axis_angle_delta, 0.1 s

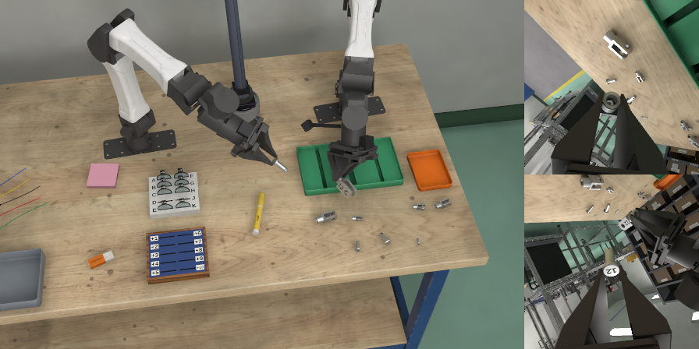R 351 11 206, 44 75 -49, -72 63 30, 18. L 372 171 122, 57 -12 -81, -40 82 -41, 19. Camera 1292 -172 1394, -60 10 -79, 20 98 -2

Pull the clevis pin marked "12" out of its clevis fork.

right position: 0.0 0.3 -0.5; rotation: 0.36 0.60 -0.71 7.9; gripper: 1.5
left position: 0.8 1.6 -0.6; rotation: 0.43 0.26 0.86 7.8; gripper: 0.9
